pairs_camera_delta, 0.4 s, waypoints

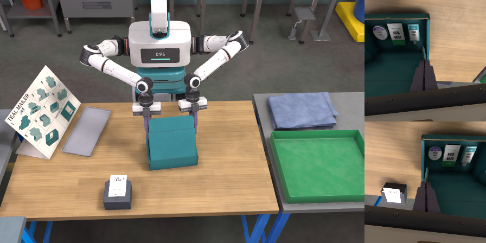R -159 68 1694, 3 90 44, 100 -4 1, 2. L 56 47 1723, 4 90 43, 96 -16 24, 2. Base. Camera 1491, 2 -67 -74

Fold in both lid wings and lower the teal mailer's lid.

R: position x=-10 y=-2 z=+57 rotation rx=-23.2 ry=+0.6 rz=-2.9 grip=-2 | L: position x=-5 y=-3 z=+56 rotation rx=-22.7 ry=+3.7 rz=-3.2 grip=-2
